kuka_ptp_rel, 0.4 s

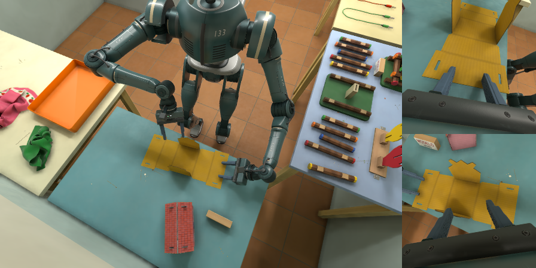R joints 84 35 -94 121 -130 72 68, 463 -49 147, 53 22 -82, 41 -91 2, 69. L joints 37 33 -30 61 -80 82 -90, 521 196 17, 1 -84 -55, -100 0 -1, 55. Torso joints 372. Base. Camera 765 184 945, -39 -14 -91, -27 96 -3

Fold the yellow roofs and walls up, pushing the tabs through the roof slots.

R: PTP_REL {A1 0.82, A2 9.55, A3 -0.51, A4 -4.33, A5 14.72, A6 -12.98, A7 -30.08}
R: GRIP(61.2)
